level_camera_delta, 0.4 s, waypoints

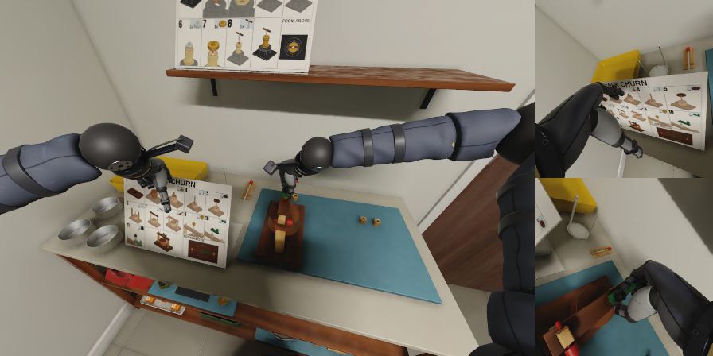R 64 393 434, 1 100 4, -31 -3 95, 15, tips 15 25 124, 15 68 125, 7 43 70, -10 41 60, -22 40 55. L -270 333 349, 0 100 0, 41 0 -91, 96, tips 15 13 123, 24 -106 124, 6 -106 125, -10 -40 66, -21 -39 59. Base. Camera 649, 0 63 78, 100 0 0

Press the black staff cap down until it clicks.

R500497500499500501501t500499500i500501500m500499503r500499505l501499503 L500500500t500500500i500501500m500500500r500500500l500500500 B500500500
